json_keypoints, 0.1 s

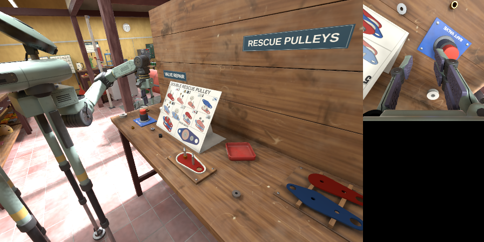R 599 -159 154, 0 0 -100, -25 97 0, 41. Base. Camera -69 -945 467, 71 56 -42, 59 -80 -8
{"arm": {"points": [598.7, -158.1, 273.8, 606.1, -188.2, 154.0, 590.9, -129.2, 153.7]}, "base": [0.0, 0.0, 0.000]}

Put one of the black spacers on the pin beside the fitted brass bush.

{"arm": {"points": [633.6, -118.5, 273.8, 638.2, -148.0, 153.7, 629.8, -87.6, 154.0]}, "base": [0.1, 0.0, 0.000]}
